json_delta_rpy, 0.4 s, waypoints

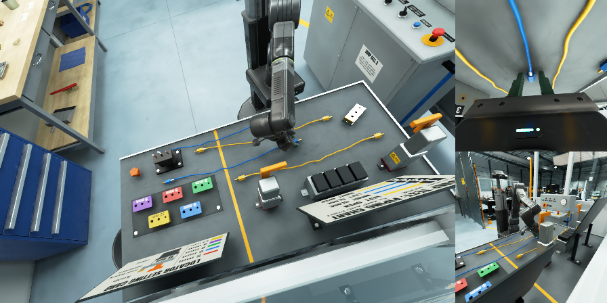R 552 -220 17, 8 54 -84, -99 15 1, 31. Base. Camera 875 -513 789, -47 4 -88, 40 90 -17

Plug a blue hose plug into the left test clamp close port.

{"arm": {"position": {"x": 0.0, "y": 0.1, "z": 0.1}, "rotation": {"roll": -0.1, "pitch": -0.1, "yaw": -0.1}, "grip": 0.00}, "base": {"forward": -0.2, "left": 0.1, "turn_left": 0.0}}
